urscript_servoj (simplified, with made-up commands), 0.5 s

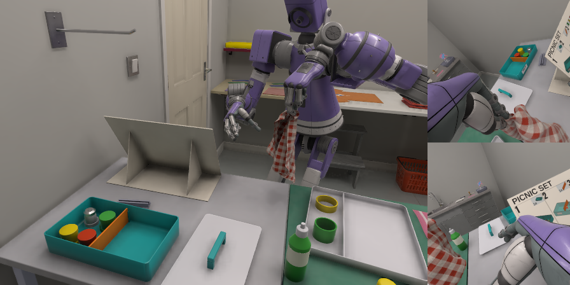R joints 29 12 -22 127 29 -68 59, 446 33 1023, 6 82 -57, 100 -7 0, 96, tips 15 -12 123, 24 106 124, 6 106 125, -10 40 66. L joints 97 62 -57 122 68 -90 50, 475 219 1153, 0 0 -100, -100 7 0, 0, tips 13 -39 125, 25 -47 125, 6 -52 126, -11 -43 55. Torso joints 484. Base. Camera 1186 630 1388, -64 -66 -40, -73 69 2
right: servoj([0.5136, 0.2169, -0.3822, 2.2185, 0.5133, -1.1933, 1.0335])
right: rq_move(0)
right: set_thumb([0.015, -0.012, 0.123])
right: set_index([0.024, 0.106, 0.124])
right: set_middle([0.006, 0.106, 0.125])
right: set_ring([-0.010, 0.040, 0.066])
left: servoj([1.6980, 1.0751, -0.9864, 2.1223, 1.1817, -1.5641, 0.8690])
left: rq_move(255)
left: set_thumb([0.013, -0.039, 0.125])
left: set_index([0.025, -0.047, 0.125])
left: set_middle([0.006, -0.052, 0.126])
left: set_ring([-0.011, -0.043, 0.055])
set_torso([0.484])
set_base([0.000, 0.000, 0.0000])

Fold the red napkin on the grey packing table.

right: servoj([0.6430, 0.2019, -0.3912, 2.0865, 0.6809, -1.2381, 0.9937])
right: rq_move(50)
right: set_thumb([0.015, 0.005, 0.124])
right: set_index([0.024, 0.094, 0.126])
right: set_middle([0.006, 0.094, 0.125])
left: servoj([1.6916, 1.1051, -0.9578, 2.1140, 1.2592, -1.5092, 0.7307])
left: set_thumb([0.017, -0.058, 0.117])
left: set_index([0.021, -0.040, 0.122])
left: set_middle([0.005, -0.042, 0.121])
left: set_ring([-0.011, -0.043, 0.056])
